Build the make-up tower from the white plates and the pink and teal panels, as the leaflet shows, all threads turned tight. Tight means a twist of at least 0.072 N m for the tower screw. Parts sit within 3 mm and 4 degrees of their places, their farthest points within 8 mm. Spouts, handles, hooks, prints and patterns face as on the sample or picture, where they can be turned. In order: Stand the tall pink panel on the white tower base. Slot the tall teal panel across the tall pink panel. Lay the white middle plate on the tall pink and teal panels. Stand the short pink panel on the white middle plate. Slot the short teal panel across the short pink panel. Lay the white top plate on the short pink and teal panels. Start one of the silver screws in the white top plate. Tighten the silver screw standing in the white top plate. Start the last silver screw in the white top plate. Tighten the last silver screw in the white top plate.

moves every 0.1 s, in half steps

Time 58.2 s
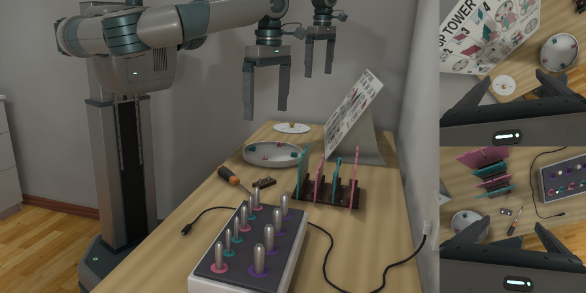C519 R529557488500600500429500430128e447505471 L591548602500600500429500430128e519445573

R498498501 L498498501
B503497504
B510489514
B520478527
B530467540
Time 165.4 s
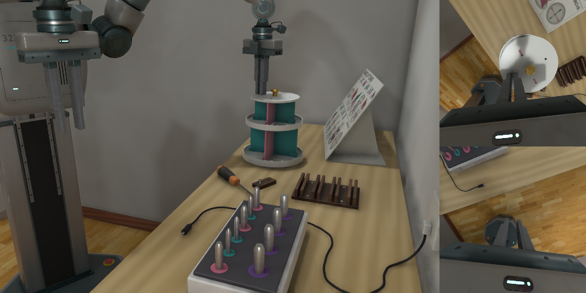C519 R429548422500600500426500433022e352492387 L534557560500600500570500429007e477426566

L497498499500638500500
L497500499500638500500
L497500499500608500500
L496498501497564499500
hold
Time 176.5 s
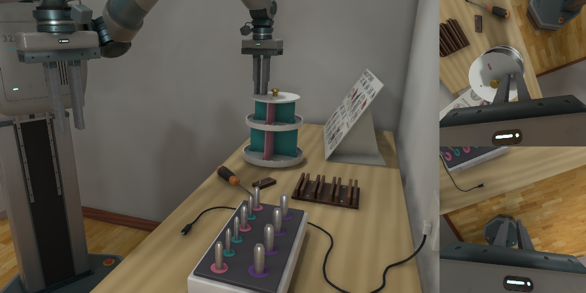C519 R428547422500600500426500433022e352492387 L533557560500600500419500559017e481451506

L498498501500362500500
L496498501500362500500e510560458
L498498501500362500500
L496498501500360500500
L498498501500360500500e508556471
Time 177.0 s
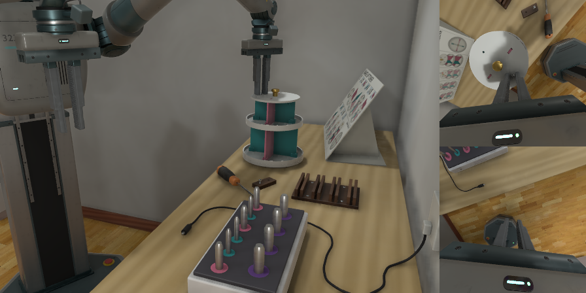C519 R428547422500600500426500433022e352492387 L533557560500600500413500450017e483463497

L498498501498360501500
L498498501498362501500
L496498501499390498500
L496498501500434500500
hold
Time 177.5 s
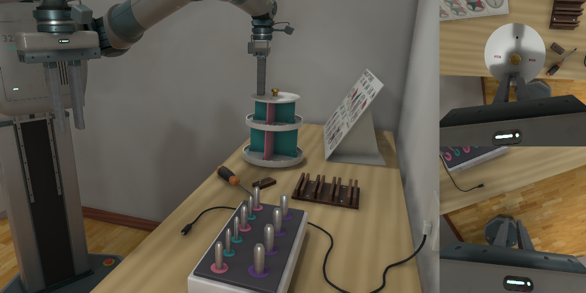C519 R429548422500600500426500433022e352492387 L533558559500600500484500401017e484473493

L498496501500494500483
hold
L498498501
hold
hold
L496498501500530500500e498486505
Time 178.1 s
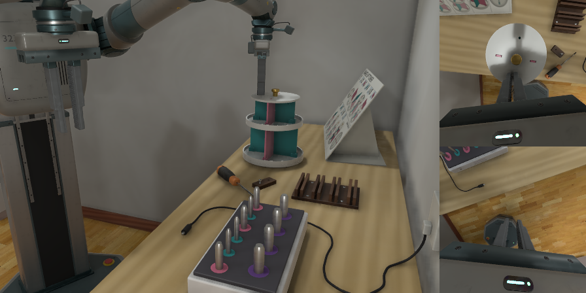C519 R428547422500600500426500433022e352492387 L534557559500600500487500401007e484473493

L496498501500574500500
L496498501500612500500
L498498501500630500500e493458520
L498498501500634500500
L498498501500636500500
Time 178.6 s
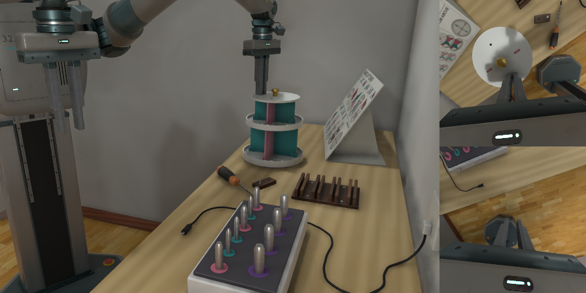C519 R428548422500600500426500433022e352492387 L533557560500600500417500444007e483465496

L498498501500636500500e493452526
L498498501500636500500
L497498499500636500500e493446537
L496498501500636500500
L496498501500638500500
